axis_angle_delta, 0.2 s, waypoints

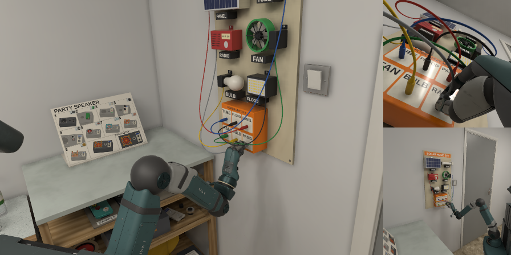R 635 -228 981, 93 -36 10, -11 -1 99, 0, tips 16 42 123, 16 59 125, 7 45 63. Base. Camera -365 -377 1454, 88 30 -36, 30 -95 -7

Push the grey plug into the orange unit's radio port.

position: 0.4 -0.2 -0.2; rotation: 0.38 0.91 -0.17 0.9; thumb: 0.5 3.5 -2.1; index: 0.7 -3.9 -2.3; middle: 0.0 0.0 0.0
base: 0.0 0.0 0.0
